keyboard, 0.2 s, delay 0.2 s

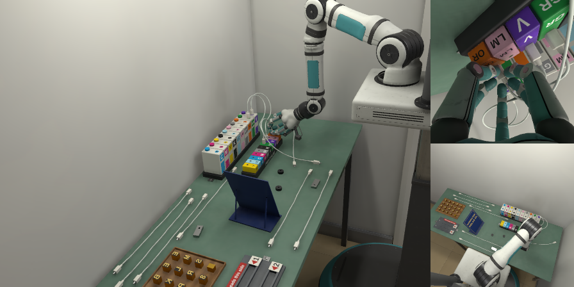R 181 889 1734, -72 58 38, -52 -82 25, 21, tips 0 -19 147, 17 -5 146, 11 14 146, -11 14 146, -17 -6 146. Base. Camera 1775, -5 48 88, 99 10 0

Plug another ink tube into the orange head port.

> d6 r4 s3 z2 thumb 0 1 -1 middle 0 -2 0 ring 0 -1 0
